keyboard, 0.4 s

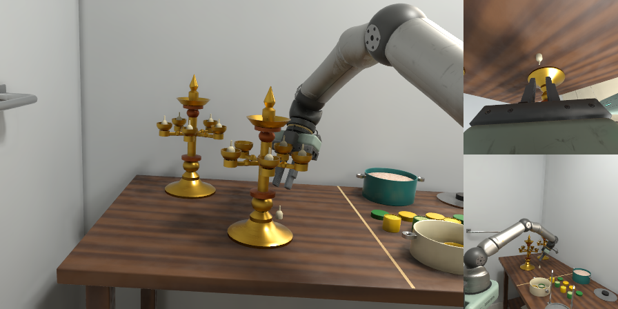R 135 287 978, -29 87 -41, 81 0 -58, 20. Base. Camera 376, 1 23 97, 100 -5 0

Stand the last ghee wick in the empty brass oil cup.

> a1 f9
